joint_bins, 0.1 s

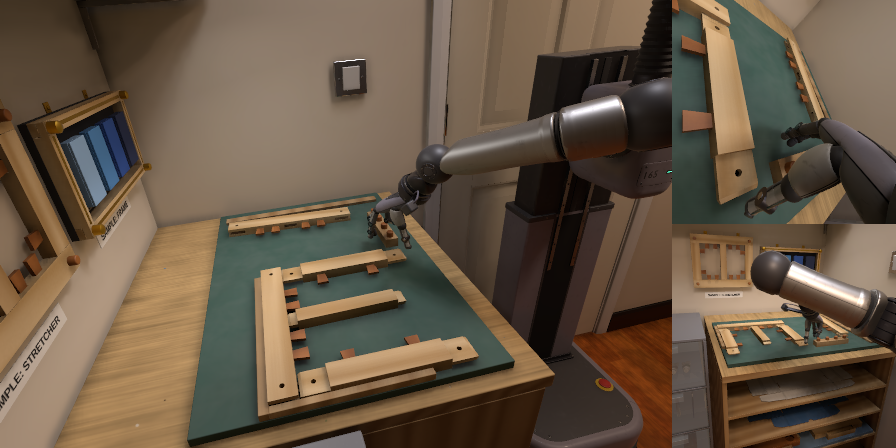R joints 112 20 -86 122 73 -34 8, 48 -550 46, 1 1 -100, -80 -60 -2, 78, tips 12 -6 105, 20 84 105, 6 84 106, -8 34 55. Torso joints 716. Base. Camera 704 -764 449, -87 14 -46, 19 98 -8

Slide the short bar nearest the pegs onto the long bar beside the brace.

124 128 132 128 130 130 134 227 128 132 129 128 126 129 128 126 128 128 128 127 128 128 128 128
